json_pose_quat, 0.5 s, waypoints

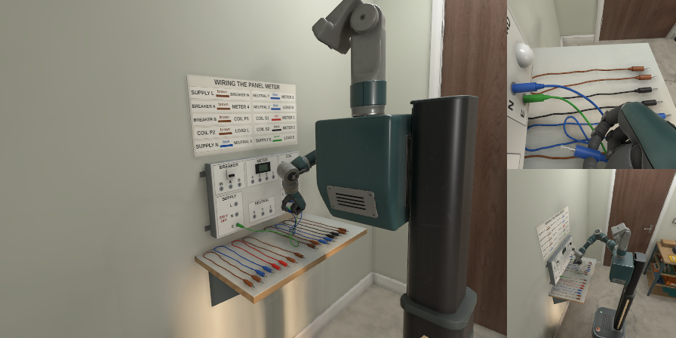R 521 -230 101, 53 13 -84, -41 -82 -39, 1, tips 18 35 106, 20 57 108, 7 45 63, -10 43 56, -22 42 50. Base. Camera -235 580 474, 76 -63 -15, -64 -76 -6
{"arm": {"position": [0.521, -0.230, 0.101], "rotation": [0.143, -0.923, 0.261, -0.246], "gripper": 0.001, "thumb": [0.018, 0.035, 0.106], "index": [0.020, 0.057, 0.108], "middle": [0.007, 0.045, 0.063], "ring": [-0.010, 0.043, 0.056], "little": [-0.022, 0.042, 0.050]}, "base": [0.000, 0.000, 0.000]}

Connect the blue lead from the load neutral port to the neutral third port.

{"arm": {"position": [0.563, -0.212, 0.080], "rotation": [0.168, -0.947, 0.093, -0.257], "gripper": 0.000, "thumb": [0.021, 0.056, 0.093], "index": [0.023, 0.037, 0.094], "middle": [0.007, 0.045, 0.062], "ring": [-0.010, 0.043, 0.055], "little": [-0.021, 0.040, 0.052]}}
